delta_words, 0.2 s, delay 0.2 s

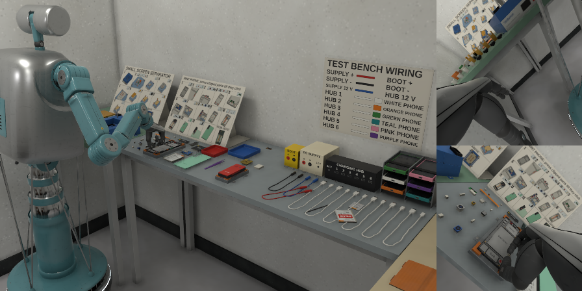R -280 705 1832, 0 100 0, 67 0 75, 2, tips 18 34 106, 18 57 108, 6 45 65. L -938 823 2010, 0 100 0, -67 0 -75, 96, tips 15 12 123, 21 -106 124, 4 -106 125. Base. Camera 1543, 0 36 93, 100 1 0

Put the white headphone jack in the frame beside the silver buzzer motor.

R right 5 down 13 near 8 tipaway 0 close 2t500504498i501497498m500500500 L right 0 B500500500
